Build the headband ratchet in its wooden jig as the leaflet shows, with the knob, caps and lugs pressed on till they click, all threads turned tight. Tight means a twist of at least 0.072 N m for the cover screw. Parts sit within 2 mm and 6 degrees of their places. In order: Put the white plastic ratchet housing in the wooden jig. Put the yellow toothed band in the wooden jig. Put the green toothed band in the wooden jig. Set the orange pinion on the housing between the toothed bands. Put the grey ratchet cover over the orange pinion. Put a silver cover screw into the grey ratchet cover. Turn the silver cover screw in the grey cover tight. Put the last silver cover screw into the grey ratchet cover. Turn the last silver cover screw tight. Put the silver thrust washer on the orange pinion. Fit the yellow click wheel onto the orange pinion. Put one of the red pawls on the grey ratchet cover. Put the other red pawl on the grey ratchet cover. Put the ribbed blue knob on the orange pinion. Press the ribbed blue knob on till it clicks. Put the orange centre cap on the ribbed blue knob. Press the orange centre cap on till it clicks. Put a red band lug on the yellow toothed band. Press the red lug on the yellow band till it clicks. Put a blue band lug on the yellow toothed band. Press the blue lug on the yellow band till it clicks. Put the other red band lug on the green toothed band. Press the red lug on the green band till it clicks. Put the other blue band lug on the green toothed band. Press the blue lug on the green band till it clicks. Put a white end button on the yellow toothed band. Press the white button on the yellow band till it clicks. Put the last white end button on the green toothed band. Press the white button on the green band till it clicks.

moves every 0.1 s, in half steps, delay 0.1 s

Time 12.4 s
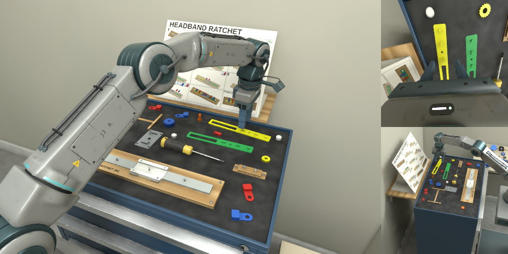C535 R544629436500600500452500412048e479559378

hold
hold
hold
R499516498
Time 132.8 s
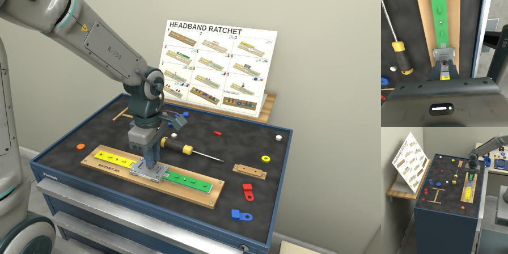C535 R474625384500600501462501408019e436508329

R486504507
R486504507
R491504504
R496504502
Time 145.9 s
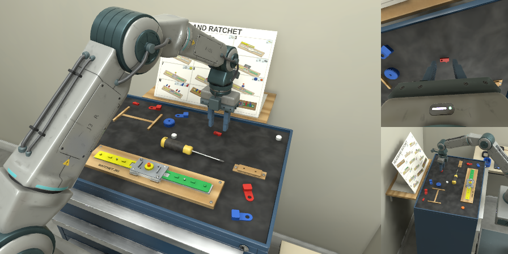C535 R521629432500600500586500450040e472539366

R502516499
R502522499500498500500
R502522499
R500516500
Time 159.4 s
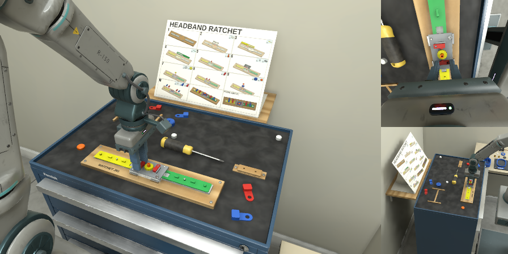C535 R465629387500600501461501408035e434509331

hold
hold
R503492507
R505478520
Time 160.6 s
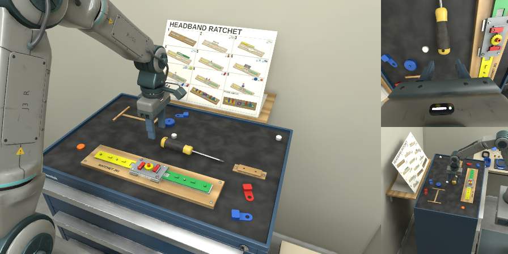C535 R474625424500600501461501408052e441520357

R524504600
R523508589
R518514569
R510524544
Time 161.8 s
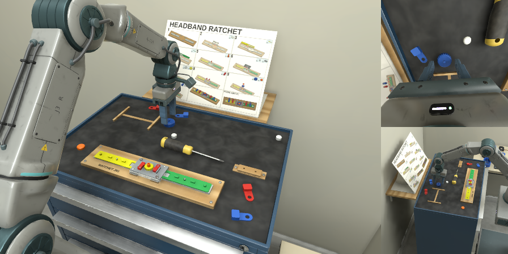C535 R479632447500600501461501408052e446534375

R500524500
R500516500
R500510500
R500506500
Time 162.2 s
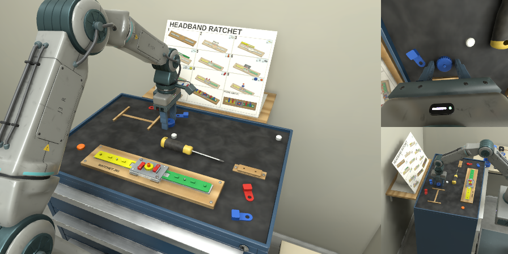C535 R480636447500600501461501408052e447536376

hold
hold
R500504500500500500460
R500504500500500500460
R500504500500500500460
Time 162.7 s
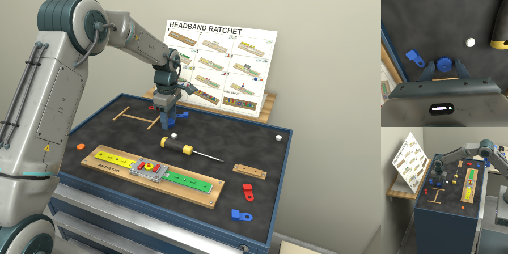C535 R479636446500600501461501408036e447536377

R501504502499500498490
R499488498501500497490
R499464494502500499490
R499440471
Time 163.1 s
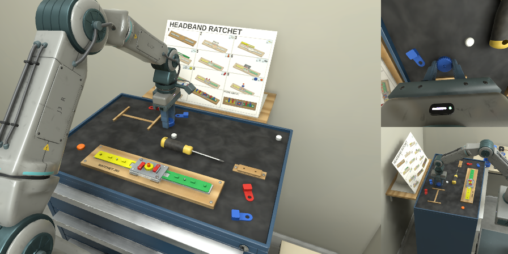C535 R479633446501600501462501408036e446534375

R496432437500502500500
R494442410498504501500
R493464394498504501500
R491486386498504501500
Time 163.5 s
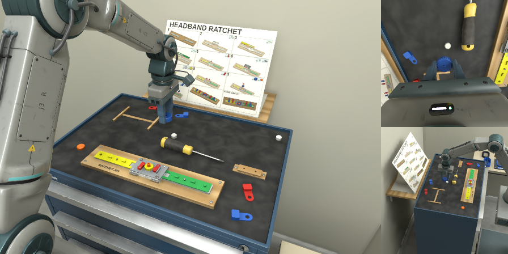C535 R478622431501600501460502408036e443524364

R490496383498504501500
R490498383500504500500
R491500385500504500500
R491500386498504501500
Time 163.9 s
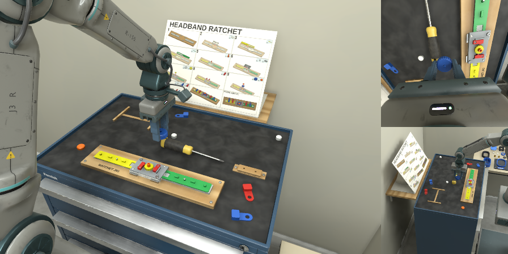C535 R476621403501600502457502410036e438512341

R492500393498504501500
R494508414
R494520443498502501500
R497522470498502501500
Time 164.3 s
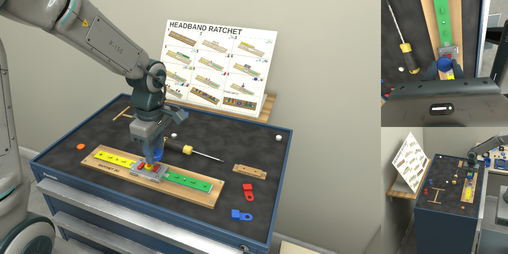C535 R475622385500600502455502411036e436509330

hold
R501502497
hold
hold
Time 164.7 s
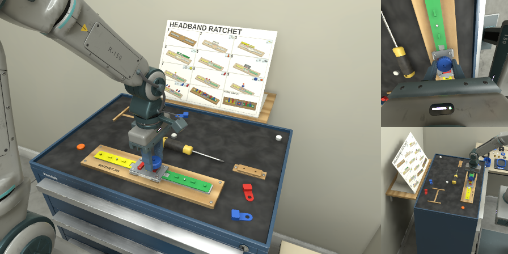C535 R474625383500600501455501411036e436508329

hold
R487502506
R479504512
R479504512
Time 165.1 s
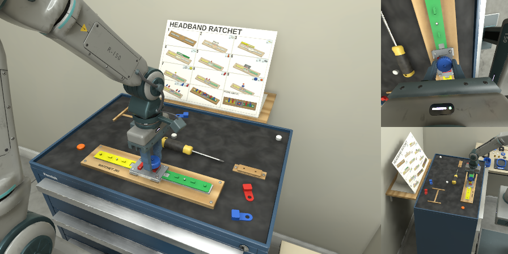C535 R472625384500600501455501411036e435508329

R486502507
R493502503
R498504501
R500506500
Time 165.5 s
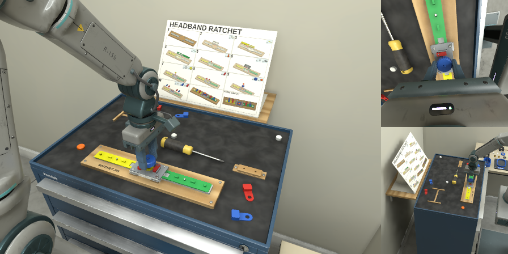C535 R470626385500600501455501411036e435508330

R500506500
R500506500
R500506500
hold
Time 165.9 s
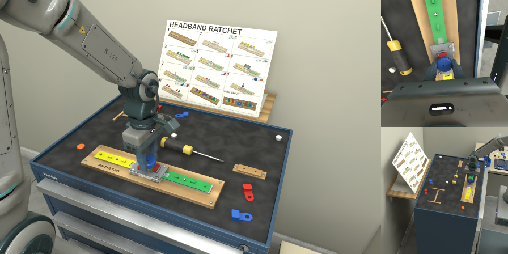C535 R470627385500600501455501411036e435509331

hold
hold
R500504500
R500506500
hold
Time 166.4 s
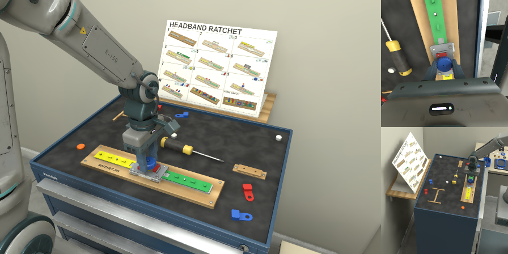C535 R470628385500600501455501411036e436509332

R500500500500500500510
hold
hold
hold
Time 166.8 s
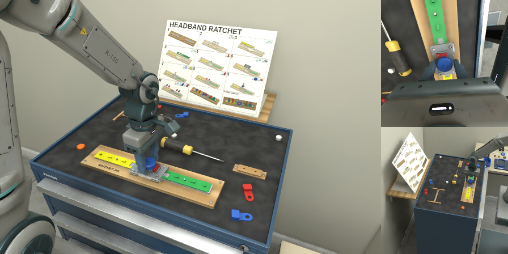C535 R470628385500600501455501411046e436509332

R500498500
R500482500
R499468498
R501476497
R503490501
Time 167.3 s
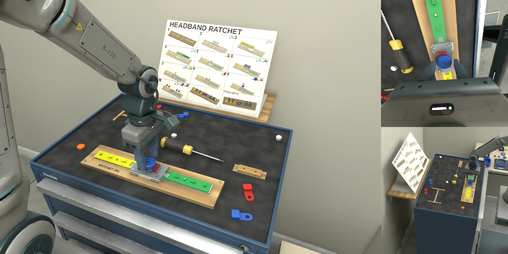C535 R470624385500600501455501411046e434508328

hold
hold
R499500498500500500466
hold
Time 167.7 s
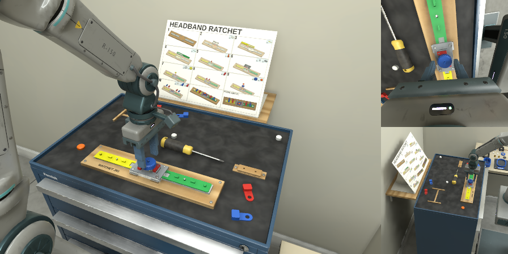C535 R470623385500600501455501411044e434508328

hold
hold
hold
R500508500
R500516500
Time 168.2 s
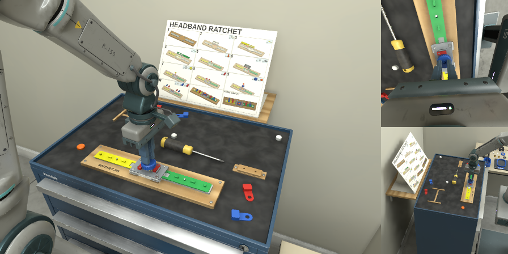C535 R470624385500600501455501411012e435508329

R500520500
R500526500
R500532500
R500536500
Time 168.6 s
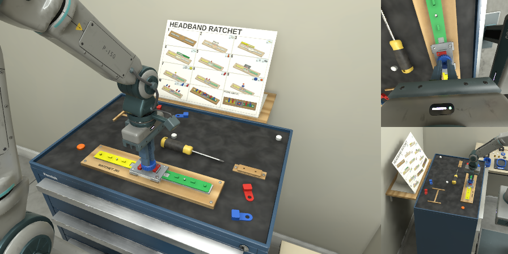C535 R470625385500600502455502411012e435508329

R500538500
R502502504500500500500
hold
hold
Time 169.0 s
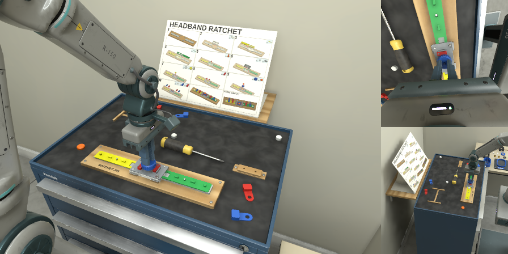C535 R471625386500600502455502411012e435509329

hold
hold
R487486506498498501500
R471474514498496501500
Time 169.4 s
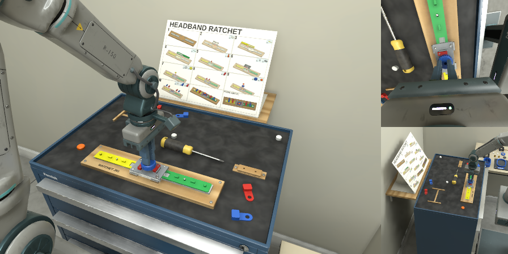C535 R470625386500600502455502411012e435508329

R441478529498492501500
R414492542500490500526
R402500550500488500500
R398500552500488500500
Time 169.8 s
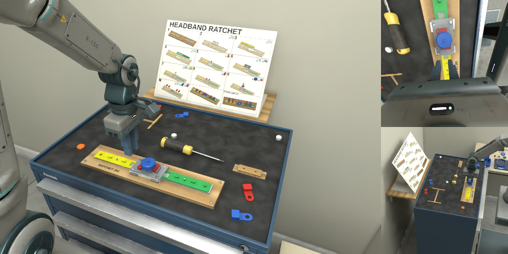C535 R456621393500600501460501408033e432508328

R398500552500488500500
R397500550500486500500
R397500550500486500500
R401504548501488502500
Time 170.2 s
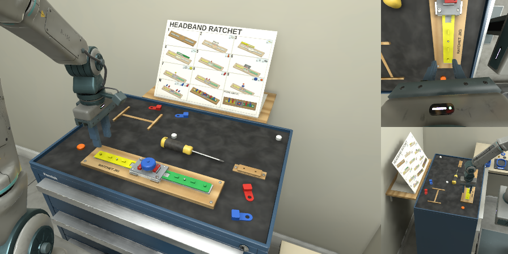C535 R431621405501600500471500404038e427509335

R411518545501488502500
R424532539500490500500
R448540525500492500500
R475540512
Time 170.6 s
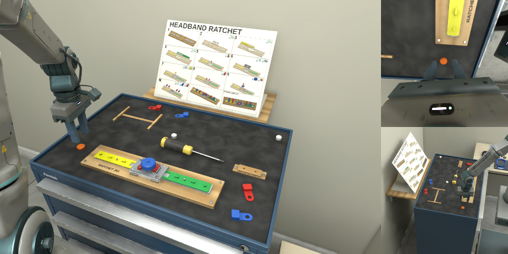C535 R415626413501600500478500403038e424512343

R493524503501498502500
hold
hold
hold
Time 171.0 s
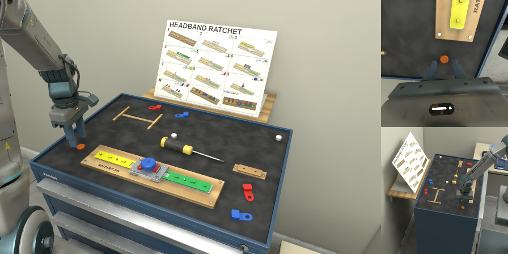C535 R413630414500600500479500402038e423514348

R502514499
R502528499502500499500
R501530502
R501522502
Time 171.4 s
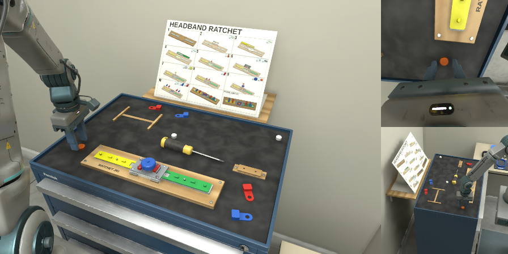C535 R413634414500600501479501402038e422515351

R500516500
R502510499
R500506500
hold
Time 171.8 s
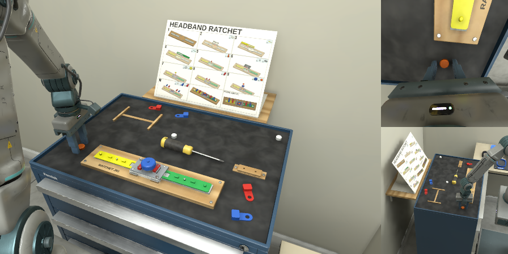C535 R413636414500600501479501402038e422516352

hold
R500506500500500500462
hold
hold
hold
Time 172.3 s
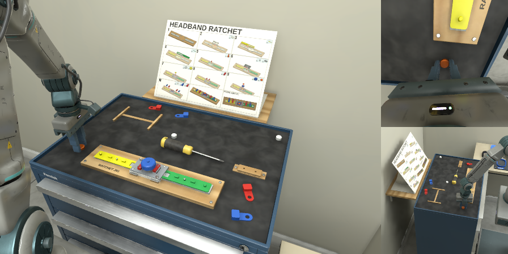C535 R413636414500600501479501402023e422516352

R503492501
R504470500
R517444489
R541430478
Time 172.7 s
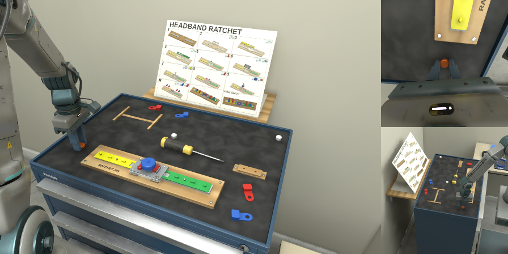C535 R414634414500600501479501402022e422515350

R562434468
R581450461
R590470456
R594486455
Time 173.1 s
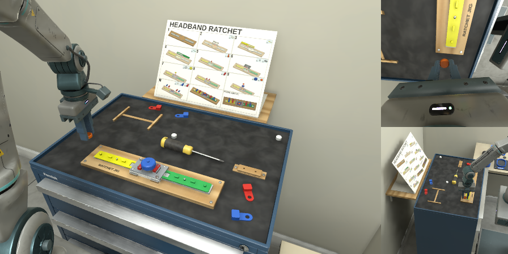C535 R429620406500600501479501402022e427509334

R595496454
R596498451
R596500451
R597500453
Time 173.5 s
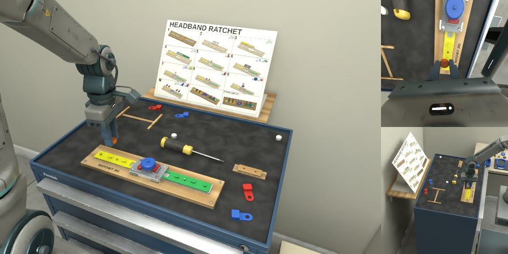C535 R449618396500600501479501402022e431508327

R592502455
R584502457
R567508465
R545520478
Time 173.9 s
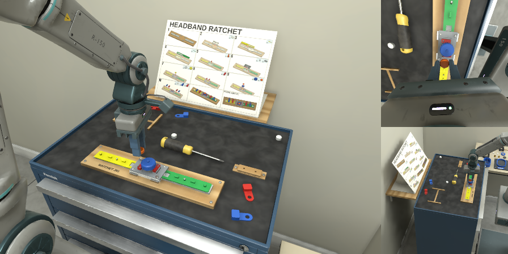C535 R469619386500600501479501402022e434508326

R524520490
R510510497
R499502498500502500500
hold
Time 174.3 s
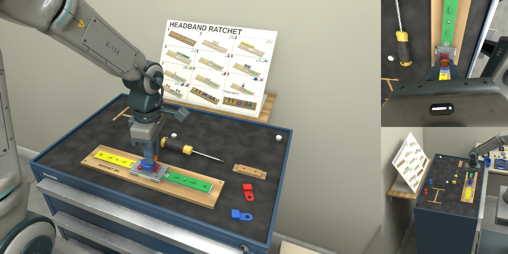C535 R473622384500600501479501402022e435508327

hold
R493502503
R485504505
R484504503
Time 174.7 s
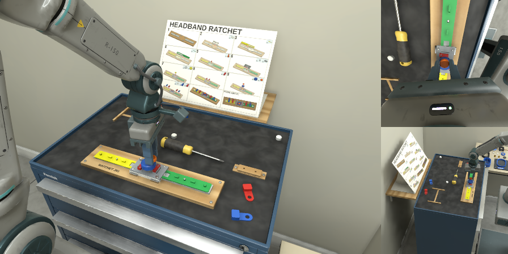C535 R472622385500600501478501402022e435508328

R490502503
R496502500
R498504501
R500506500
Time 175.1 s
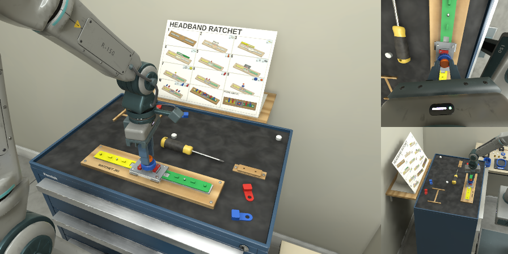C535 R470623385500600501478501402022e434508328

R500506500
R500506500
R500506500
hold
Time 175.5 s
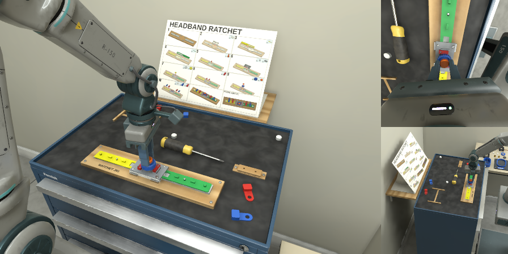C535 R470624385500600501478501402022e435508329

hold
R500502500500500500510
R500502500500500500509
hold
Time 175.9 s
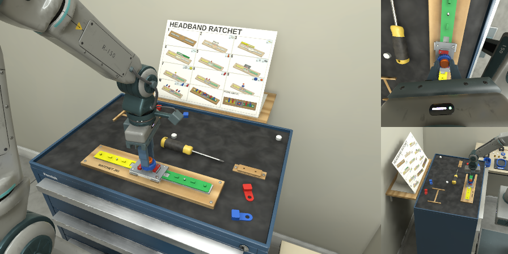C535 R470625385500600501478501402031e435508329

hold
R500494500
R500484500
R500480500
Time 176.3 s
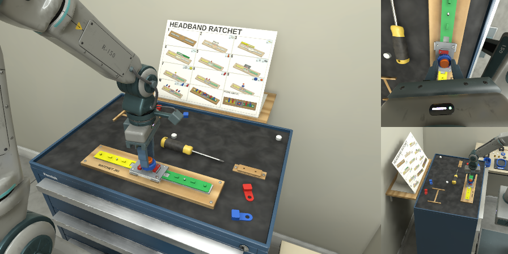C535 R470623385500600501478501402031e434508328

R502488499
hold
hold
R500500500500500500476
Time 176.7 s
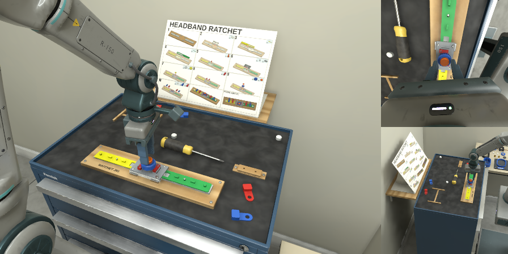C535 R470622385500600501478501402031e434508327

hold
hold
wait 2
R500506500
R500514500
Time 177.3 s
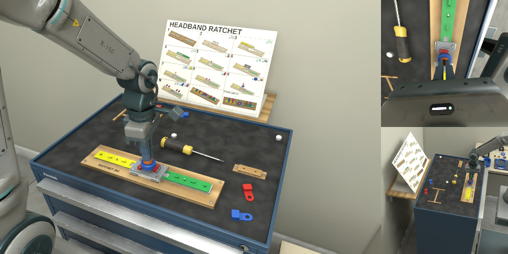C535 R470622385500600501478501402005e434508327

R500522500
R500528500
R500534500
R500538500
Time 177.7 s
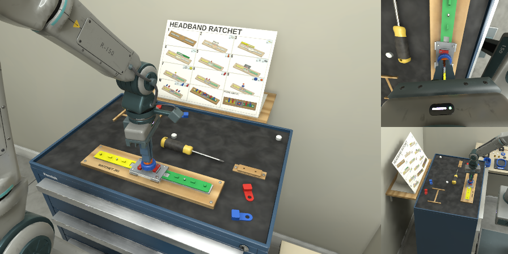C535 R470623385501600502478502402005e435508328

hold
hold
R502510499
R512486497498498501500
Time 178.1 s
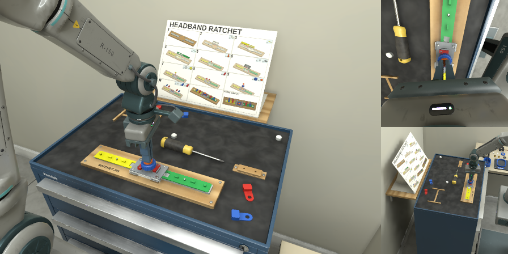C535 R470623385501600502478502402005e435508328

R554478487500494500500
R596482478500490500500
R617494476500488500500
R620500477499488498527
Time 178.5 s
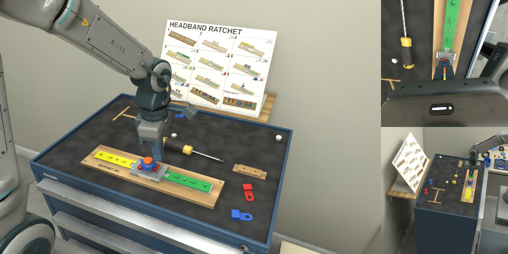C535 R481620383500600501483501402005e437509328

R619500475499488498500
R618500474500486500500
R619502475500486500500
R619504475499488498500
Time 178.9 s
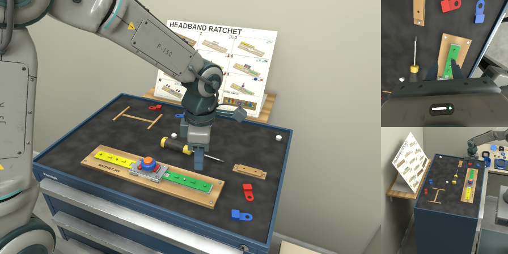C535 R507620378500600501492501400032e447512336

R609520478499488498500
R592538480500490500500
R561546488502492499500
R530544494
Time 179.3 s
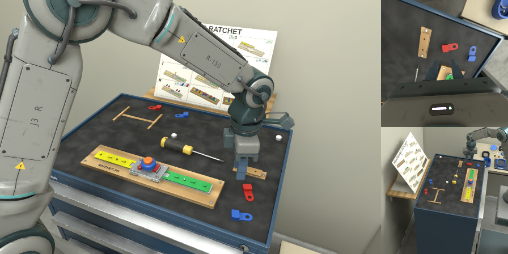C535 R531624373500600501501501400032e463519342

R510526497499498498500
hold
hold
R498500501
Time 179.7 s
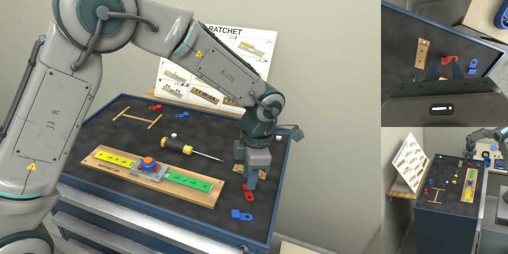C535 R535630372500600501503501400032e467522345

hold
hold
R498500501
hold
R499500503
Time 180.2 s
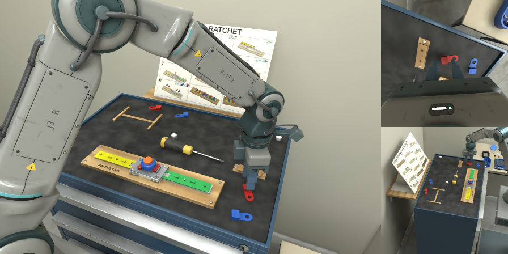C535 R535630372500600501503501400032e467522345

hold
hold
hold
R499510498500498500500
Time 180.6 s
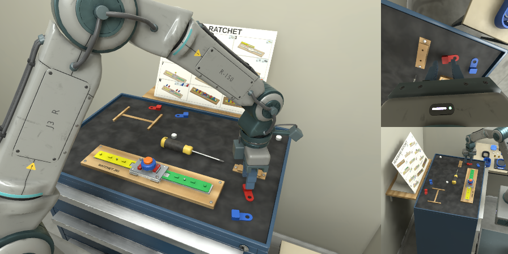C535 R535630373501600501503501400032e467522345

R501520497500496500500
R502522499
R501518502
R498514501
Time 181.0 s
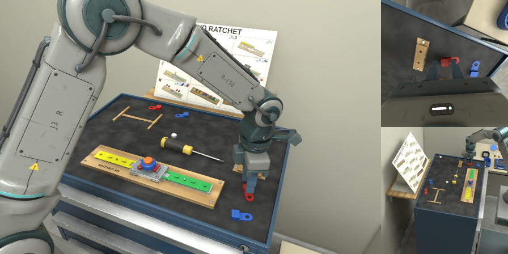C535 R535634372500600501505501400032e468523345

R500508500
hold
R500500500
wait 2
R500500500500498500468
